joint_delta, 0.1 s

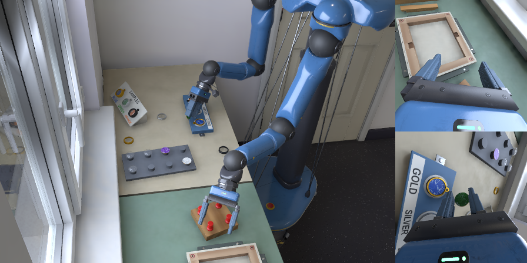R joints -16 -8 123 9 -77 86, 480 -69 68, 55 31 -78, 74 25 62, 35. L joints 24 27 80 -20 -57 -156, 671 551 118, 56 56 -60, 71 -71 0, 90. Torso joints 641. Base. Camera 1112 1255 1238, -34 -67 -65, -91 42 4

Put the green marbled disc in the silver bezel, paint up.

R545454524557542639496 B500500500
